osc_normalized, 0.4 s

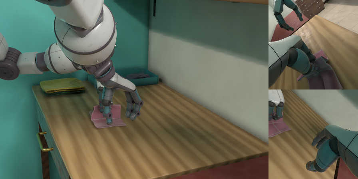R 566 -161 119, -1 -1 -100, 94 34 -1, 62, tips 21 17 153, 30 99 155, 6 99 155. L 569 97 56, 0 0 -100, 3 100 0, 0, tips 22 -45 154, 30 -63 155, 6 -61 155. Base. Camera 288 -1158 543, 30 91 -30, 95 -31 1

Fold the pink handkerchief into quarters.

[0.000, 0.000, 0.000, 0.000, 0.000, 0.000, -0.04, 0.000, 0.000, 0.000, 0.000, 0.000, 0.000, 0.000, 0.000, 0.000, 0.000, 0.001, -0.136, 0.000, 0.000, 0.000, 1.00, 0.000, 0.000, 0.000, 0.000, 0.000, 0.000, 0.000, 0.000, 0.000, 0.000, 0.000, 0.000]
